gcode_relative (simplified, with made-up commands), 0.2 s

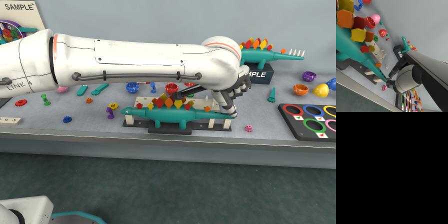R 287 -735 89, -4 -47 -88, 97 -23 8, 3, tips 21 49 176, 23 81 179, 9 64 89, -15 60 80, -31 59 73. Base. Camera -174 -465 491, 75 -10 -65, -12 -99 1

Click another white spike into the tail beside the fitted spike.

G91 G1 X1.1 Y0.6 Z15.8 A0.0 B0.0 C0.0 S6.7
M100 (thumb) 0.0 0.3 1.0
M100 (middle) 0.0 -1.3 7.5
M100 (ring) 0.1 -1.4 6.5
M100 (little) 0.8 -2.2 5.4
